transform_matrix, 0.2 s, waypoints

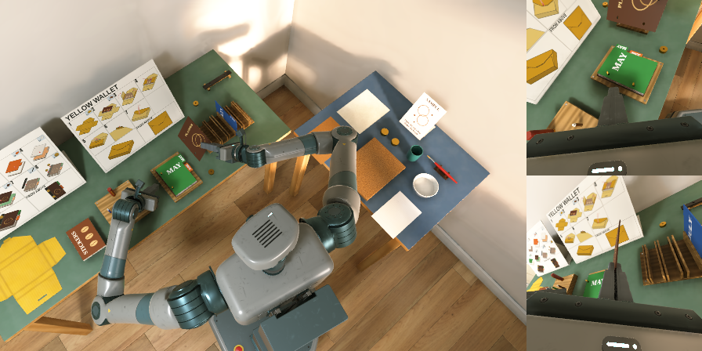R 652 -42 135, 73 51 -46, 15 -77 -62, 2. L 599 206 81, 47 -45 -76, -69 -72 0, 0. Base. Camera -106 152 1628, 33 -21 -92, -48 -88 3
right matrix: 0.664 0.151 0.733 0.652 -0.382 -0.773 0.506 -0.042 0.643 -0.616 -0.456 0.135; gripper: 0.002
left matrix: 0.548 -0.694 0.468 0.599 -0.532 -0.720 -0.446 0.206 0.646 -0.005 -0.763 0.081; gripper: 0.000
base: 0.000 0.000 0.000

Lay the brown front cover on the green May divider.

right matrix: 0.686 0.124 0.717 0.638 -0.503 -0.632 0.590 -0.016 0.526 -0.765 -0.371 0.126; gripper: 0.000
left matrix: 0.548 -0.693 0.468 0.599 -0.532 -0.721 -0.445 0.206 0.646 -0.005 -0.763 0.081
